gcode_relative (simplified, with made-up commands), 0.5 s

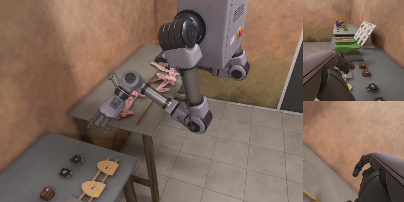R 441 -296 958, 60 -11 -79, 80 13 59, 31, tips 16 15 109, 24 78 110, 5 43 75, -11 40 66, -27 38 60. L 329 400 1053, 58 21 -79, 27 -96 -5, 96, tips 15 12 123, 26 -105 124, 5 -106 125, -16 -106 122, -40 -102 103. Base. Camera -281 830 1628, 49 -65 -58, -83 -55 -9

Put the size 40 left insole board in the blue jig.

T1 G91 G1 X0.0 Y0.0 Z0.0 A0.0 B0.0 C0.0 S31.3
M100 (base) -9.8 -28.5 8.1
